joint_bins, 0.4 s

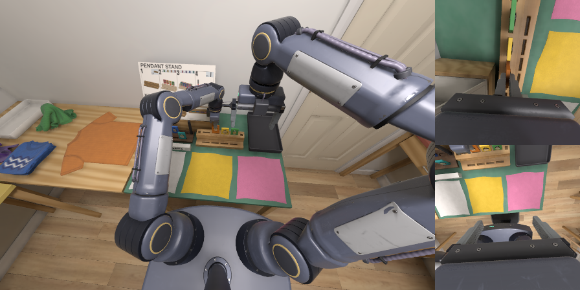R joints -30 14 9 86 -18 93 40, 370 -75 421, 0 0 -100, 0 -100 0, 110. L joints -12 63 6 56 -27 68 -64, 619 69 133, 0 0 -100, -100 0 0, 7. Torso joints 555. Base. Head 5 55. Camera 45 6 758, 57 5 -82, 9 -100 0

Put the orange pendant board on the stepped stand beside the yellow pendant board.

128 128 128 128 128 128 128 255 129 131 127 128 127 124 128 10 128 128 128 128 128 128
